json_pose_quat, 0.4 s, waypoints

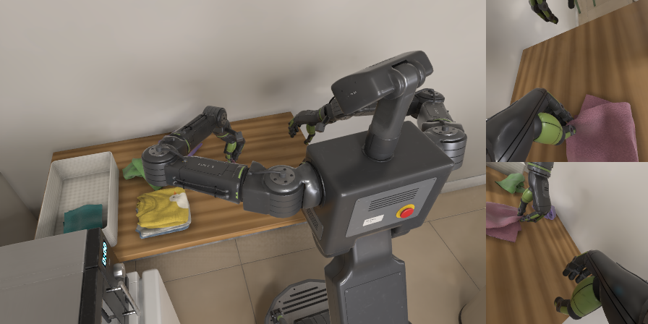R 435 -16 1011, 12 8 -99, 81 58 14, 41, tips 15 19 124, 21 75 126, 4 75 126, -12 75 122, -28 77 109. L 457 238 956, -13 25 -96, -43 86 28, 0, tips 14 -37 125, 19 -53 126, 3 -48 126, -13 -48 122, -28 -49 109. Base. Camera -444 442 1863, 68 -19 -71, -29 -95 -3
{"right": {"position": [0.435, -0.016, 1.011], "rotation": [0.032, 0.456, 0.887, 0.064], "gripper": 0.041, "thumb": [0.015, 0.019, 0.124], "index": [0.021, 0.075, 0.126], "middle": [0.004, 0.075, 0.126], "ring": [-0.012, 0.075, 0.122], "little": [-0.028, 0.077, 0.109]}, "left": {"position": [0.457, 0.238, 0.956], "rotation": [0.033, 0.229, -0.963, -0.137], "gripper": 0.000, "thumb": [0.014, -0.037, 0.125], "index": [0.019, -0.053, 0.126], "middle": [0.003, -0.048, 0.126], "ring": [-0.013, -0.048, 0.122], "little": [-0.028, -0.049, 0.109]}, "base": [0.000, 0.000, 0.000]}

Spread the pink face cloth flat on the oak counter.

{"right": {"position": [0.427, 0.016, 1.003], "rotation": [0.039, 0.407, 0.909, 0.084], "gripper": 0.039, "index": [0.021, 0.074, 0.126], "middle": [0.004, 0.074, 0.126], "ring": [-0.012, 0.075, 0.121]}, "left": {"position": [0.454, 0.244, 0.971], "rotation": [0.025, 0.234, -0.968, -0.088], "thumb": [0.018, -0.062, 0.115], "index": [0.019, -0.038, 0.120], "middle": [0.004, -0.040, 0.122], "ring": [-0.013, -0.047, 0.122]}}
